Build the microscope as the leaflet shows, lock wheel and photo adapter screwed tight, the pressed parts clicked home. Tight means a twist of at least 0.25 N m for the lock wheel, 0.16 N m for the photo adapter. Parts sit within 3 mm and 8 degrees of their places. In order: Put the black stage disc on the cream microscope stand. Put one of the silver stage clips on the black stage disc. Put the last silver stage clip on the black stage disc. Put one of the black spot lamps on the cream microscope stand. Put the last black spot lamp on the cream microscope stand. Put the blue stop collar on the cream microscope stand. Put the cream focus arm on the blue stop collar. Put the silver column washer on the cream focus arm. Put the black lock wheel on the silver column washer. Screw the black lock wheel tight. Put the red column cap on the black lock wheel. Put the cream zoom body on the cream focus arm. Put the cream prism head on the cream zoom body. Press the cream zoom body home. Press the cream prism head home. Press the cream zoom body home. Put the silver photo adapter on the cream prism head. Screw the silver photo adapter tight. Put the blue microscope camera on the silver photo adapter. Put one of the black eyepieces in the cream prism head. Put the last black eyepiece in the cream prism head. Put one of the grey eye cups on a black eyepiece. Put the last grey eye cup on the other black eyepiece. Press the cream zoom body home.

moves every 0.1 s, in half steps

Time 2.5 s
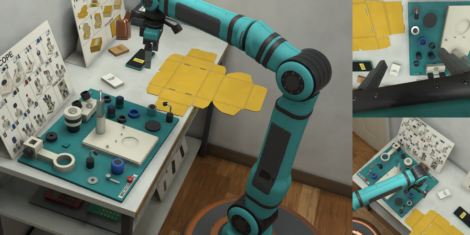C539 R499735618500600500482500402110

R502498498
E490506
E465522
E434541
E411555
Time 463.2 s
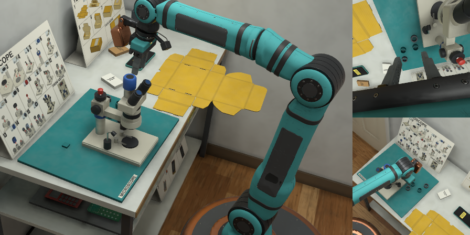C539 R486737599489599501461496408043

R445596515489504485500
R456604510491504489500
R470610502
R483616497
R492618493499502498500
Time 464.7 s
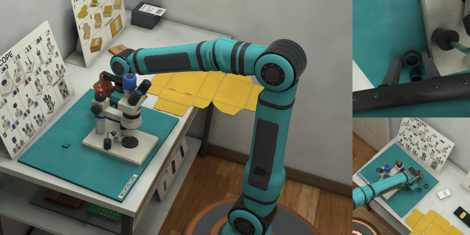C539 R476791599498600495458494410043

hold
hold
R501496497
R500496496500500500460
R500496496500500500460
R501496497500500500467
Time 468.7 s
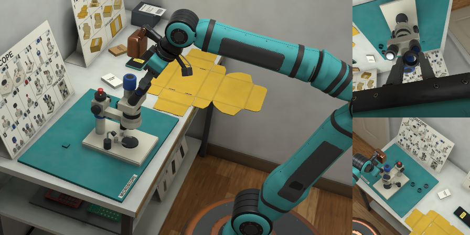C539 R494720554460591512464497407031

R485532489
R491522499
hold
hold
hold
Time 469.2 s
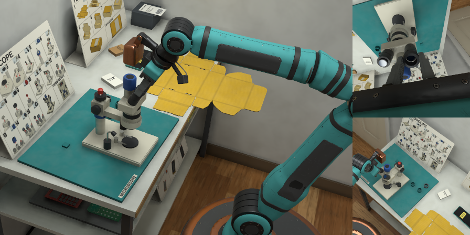C539 R491724553460591512464496407031

hold
R500498500
hold
R498500501
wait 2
R501500502
R501502502
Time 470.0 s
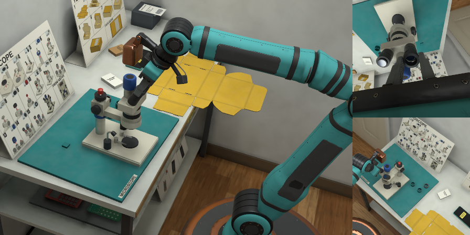C539 R491724553460591512464496407031

R500502500
R500502500
hold
R500500500
R500500500
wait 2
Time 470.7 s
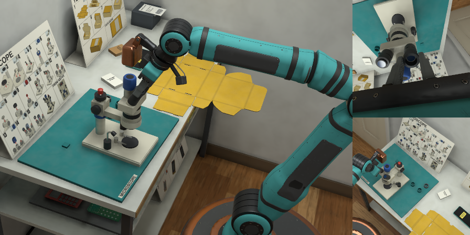C539 R490725553460591512464496407031

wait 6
R503500501
hold
hold
hold
hold
R500500500
hold
hold
R500502500
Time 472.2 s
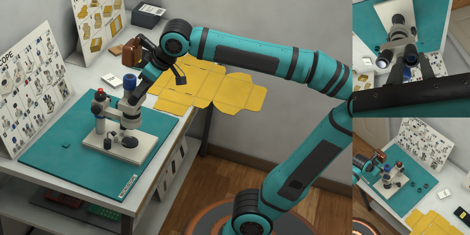C539 R490726553460591512464496407031

hold
hold
R500502500
hold
R500504500
hold
R498504501
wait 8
R500502500
R500500500
hold
R502498499
R502496499
hold
R504494499
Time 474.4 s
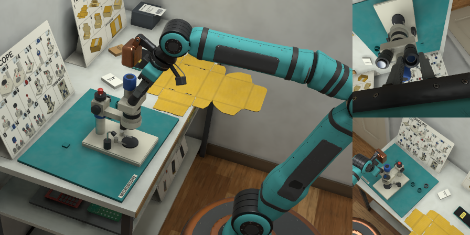C539 R490726553460591512464496407031

hold
hold
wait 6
R501500502
hold
hold
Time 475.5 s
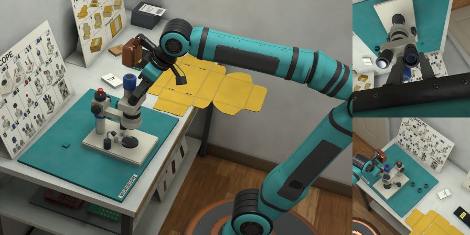C539 R490726553460591512464496407031

R502500499
R502500499
R500500500
R500500500
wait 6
R502498499498500501514
R502498499498500501513
hold
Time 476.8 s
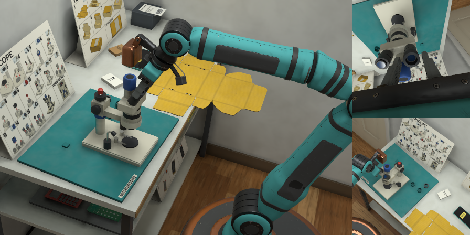C539 R490726553460591511464496407044

hold
hold
hold
hold
hold
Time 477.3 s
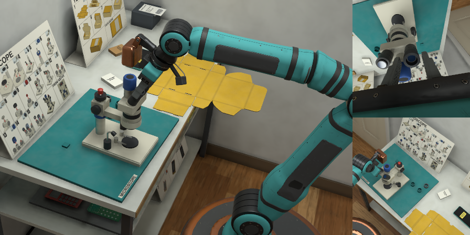C539 R490726553460591511464495407044

hold
R506488500
R512476497
R519456495
R525444499
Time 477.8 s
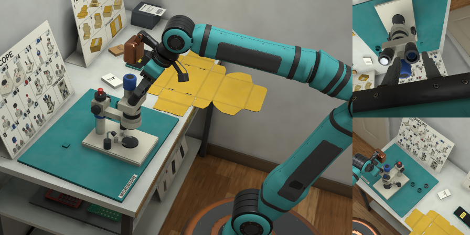C539 R492722553459591511464495407044

R528450528500500496500
R529464562499500492500
R526484593498502490500
R521494608497502488500
R521500612497502488500
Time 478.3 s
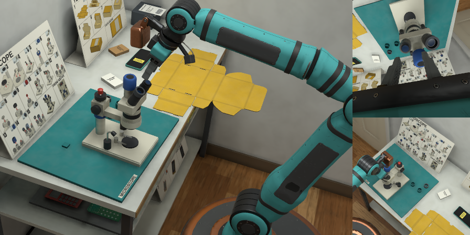C539 R497716567465593510463496407044

R518502616497500488500
R512508616497500486500
R504514613498500486500
R488526610498502484500
R474536603498502484500
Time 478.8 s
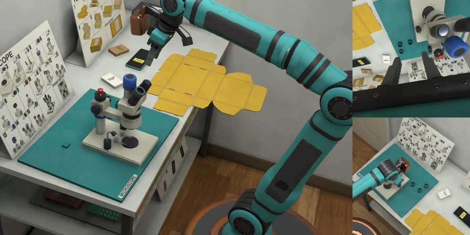C539 R498719590473596508463497407044

R458546593496500484500
R444552581496500484500
R436556571497500486500
R432558567497500486500
R431558565497500486500
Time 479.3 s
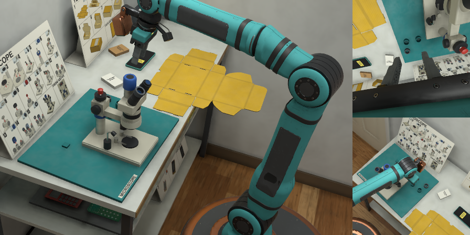C539 R486730606484599505462498407044

R431558565497500486500
R431558563497500486500
R433560562497500486500
R434564560497500486500
R437570556495500487500
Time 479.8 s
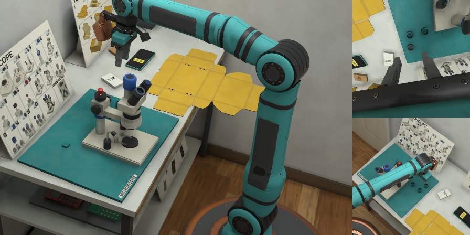C539 R471743619494600502462499407044

R442578548495500489500
R451588538496500491500
R461596527
R471602518
R479608511
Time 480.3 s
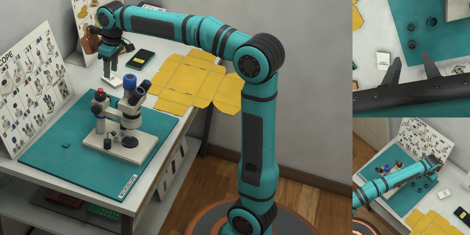C539 R462762626499600499462499407044

R485610506502500499500
R488608503
R492600501
R496588500
R499574498
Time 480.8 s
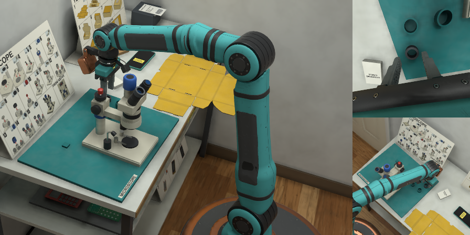C539 R460783627500600500462500407044

R501556497
R501542497
hold
R502512499
R502502499
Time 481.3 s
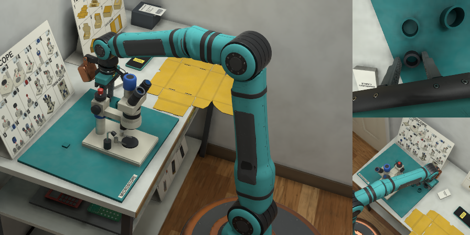C539 R460791627500600500462500407044

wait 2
R498498496
R496498495500500500460
R496498495500500500460
R498498496500500500460
R501498497500500500490
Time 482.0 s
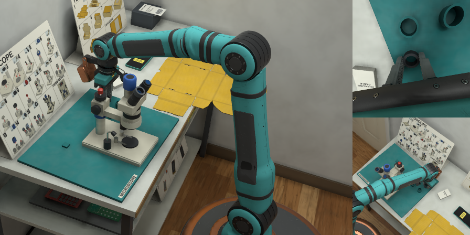C539 R459791627500600500462500407032

R502498499500500500490
R502498499500500500490
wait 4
R501486497
R501470497
R501448497
R503430497
R510410492
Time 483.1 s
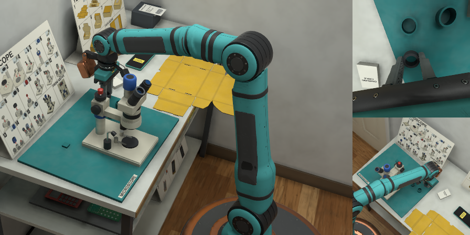C539 R459785627500600500462500407032

R518396486
R525386481
R529386477
R531386474
R535388470501500502500
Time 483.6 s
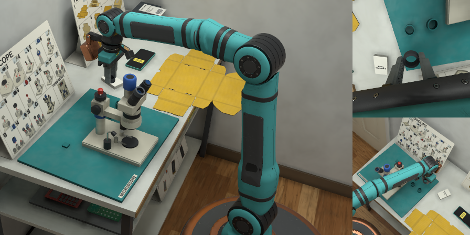C539 R464763623500600500462500407032

R540390466502500504500
R548396459503500507500
R556404451505500511500
R561414444506500515500
R566424440507500517500
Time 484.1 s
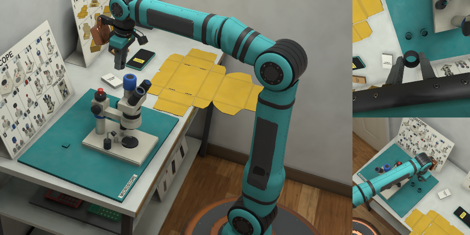C539 R473743615494600502462500407032

R568432435508502518500
R570436432508502520500
R570438430509500522500
R573438430509500522500
R572438429507500523500
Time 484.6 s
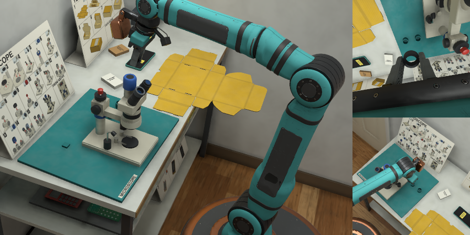C539 R487730602480598508462500408032

R567442422507500521500
R561448414508500520500
R548458402508500518500
R535468392507500517500
R522478391504500514500
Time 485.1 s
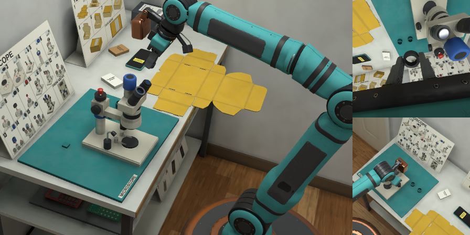C539 R498720584466593514461500408032

R513488397503500512500
R506502415
R497516436500498506500
R493526464
R489528485501500502500
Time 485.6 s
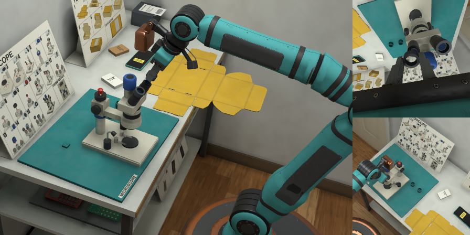C539 R499721568461591516462499408032

R493518499
R496510502
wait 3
R502498499
hold
R501500497
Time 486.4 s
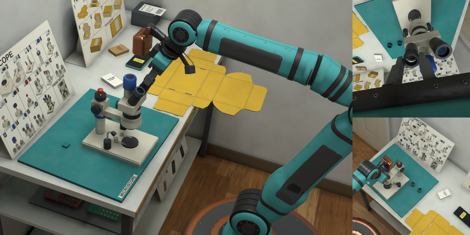C539 R498724568461591516461500408032

hold
R500502500
R500502500
hold
R500502500
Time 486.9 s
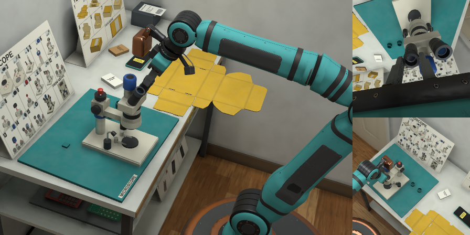C539 R497725568461591516461500408032

hold
R500502500
hold
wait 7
R503500501
R501500502
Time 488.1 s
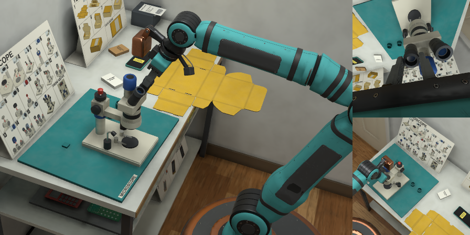C539 R497725568461591516461500408032

hold
R500500500
hold
R500502500
hold
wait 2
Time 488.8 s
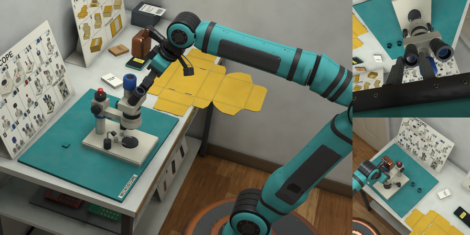C539 R497726568461591516461500408032

R500502500
hold
R501502502
hold
R501504502
hold
R499504503
R499506503
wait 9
R500504500
R500502500
hold
R503500501
R503498501
hold
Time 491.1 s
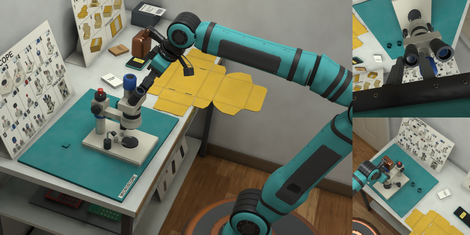C539 R497726568461591516461500408032

R502496499
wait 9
R503500501
hold
hold
R500500500
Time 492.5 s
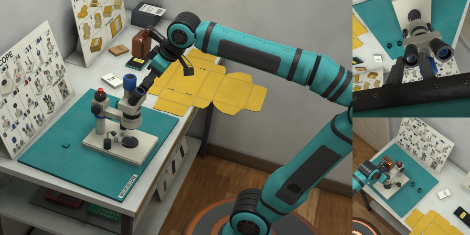C539 R497726568461591516461500408032

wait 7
R503500501
hold
hold
hold
R503498501500500500515
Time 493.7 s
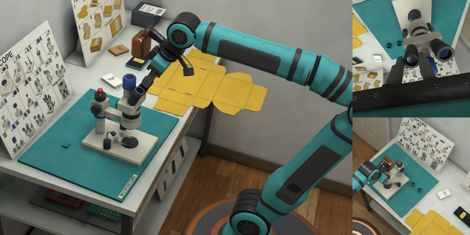C539 R497726568461591516462500408032

R503498501500500500513
hold
hold
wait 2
R508486499
R514474496
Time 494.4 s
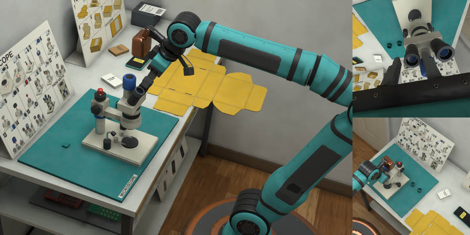C539 R497725568461591516462500408045

R524456494
R530446494499504498500
R533452506496516491500
R534468518490528482500
R530484528488536477500
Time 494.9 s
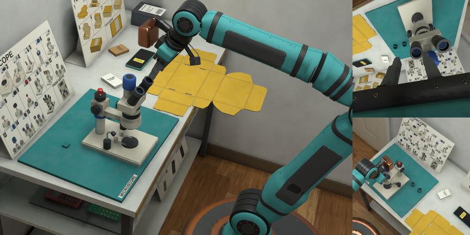C539 R503717569467593517453499412045

R528496533486538476527
R526500534484540477500
R527502535482540476500
R526502533481542477500
R524504532479540478500
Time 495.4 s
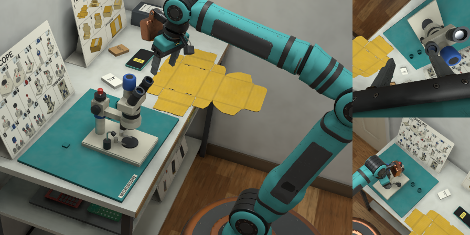C539 R508717576487598511430499428072

R523504528478540479500
R522508527478540479500
R519508521477540480500
R518510519476538482500
R517510514474538485500
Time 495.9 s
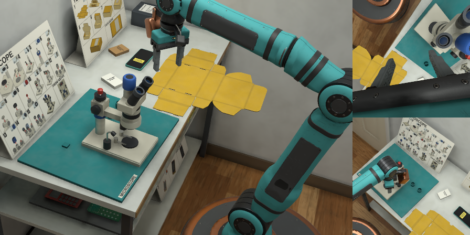C539 R512719581501600497413499451072

R513512513472538485500
R511514508471538487500
R510516507470536488500
R507516505468536489500
R508516503467536491500
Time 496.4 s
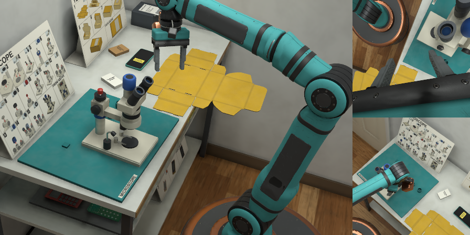C539 R513722582506597474403499475072

R504518501467536493500
R502518498466536494500
R502518498466536496500
R500520498466536498500
R498520498466536500500
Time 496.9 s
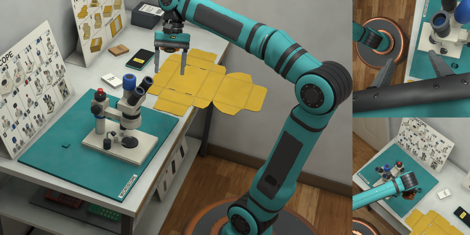C539 R513727582499587452400500501072

R498520496466534501500
R496520496466534505500
R496520496466536507500
R494520499467536508500
R493520497467536508500
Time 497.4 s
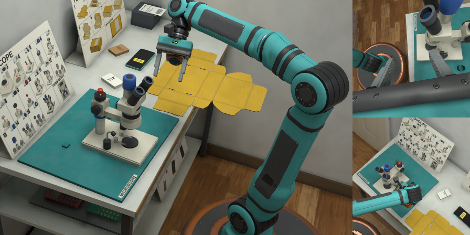C539 R512731582482573434403499526072

R493520498467534510500
R493520498468534511500
R490522497469536515500
R488522498470536516500
R488524497470536516500
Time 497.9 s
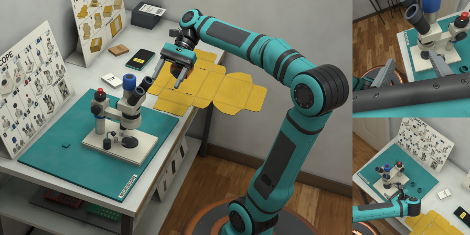C539 R510736582459554427413499549072

R486526496471534518500
R485528495472534519500
R482532490472534523500
R477538485473536524500
R472544479473534524500
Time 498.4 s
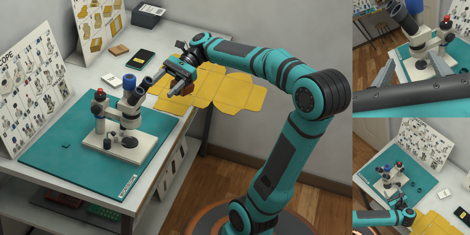C539 R506743580435532431427499568072

R465548470476532524500
R459548464480528522500
R453538459485522516500
R453526459491514511500
R459516464
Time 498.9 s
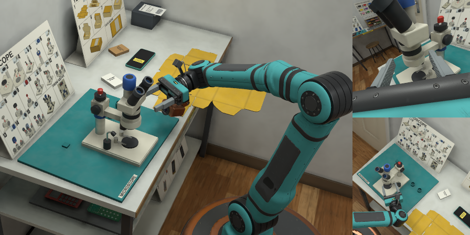C539 R497751573422515440439500579072

R468510473
R481504483
R490500490
hold
hold
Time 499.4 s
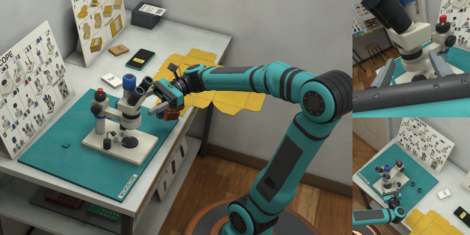C539 R493752570421514440439500580072

hold
hold
hold
hold
R501496498
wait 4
R498498496
R495500494
R492500491
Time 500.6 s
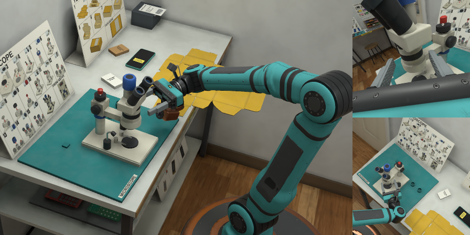C539 R493752570421514440439500580072

R490500490
R490500490
R490502490
R490502490
R490500490
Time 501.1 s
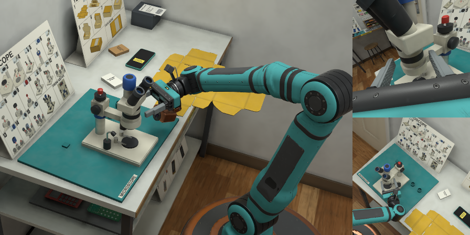C539 R490752568421514440439500580072

R490498490
R490498490
R490500490
R490500490
R490500490
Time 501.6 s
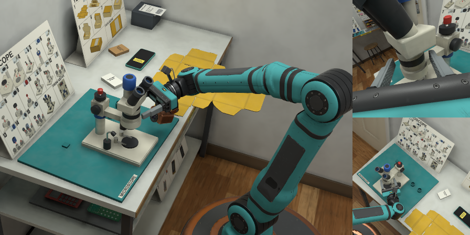C539 R488753566421514440439500580072

R490500490
R490500490
R490500490
R490500490
R490500490
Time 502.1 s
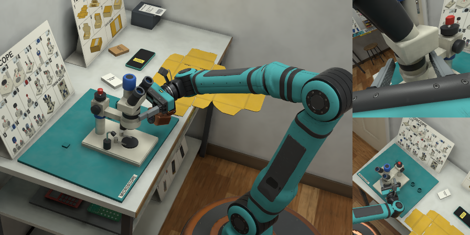C539 R485753564421514440439500580072

R490500490
R490500490
R492500491
R492500491
hold
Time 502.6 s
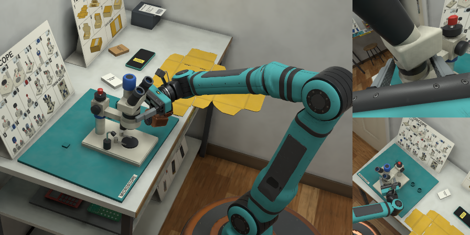C539 R483753562421514440439500580072

hold
hold
R501498498
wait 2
R501498498500500500460
R501498498500500500460
R501498498500500500460
hold
R503498500
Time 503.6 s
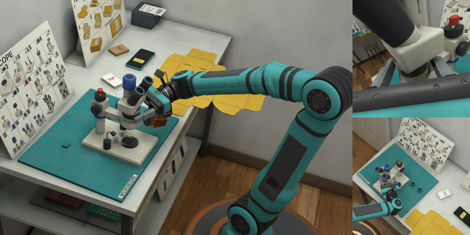C539 R483754562421514440439500580071

R503498500500500500460
R503498500500500500490
R503498500500500500490
R503498500500500500490
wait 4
R503496500
R503492500
R503490500
R503486500
R503484500
R503482500
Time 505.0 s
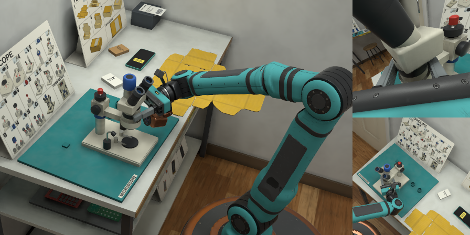C539 R482753562421515440440500580057

R503480500
R501484498
R503482500
R503486500
R503492500
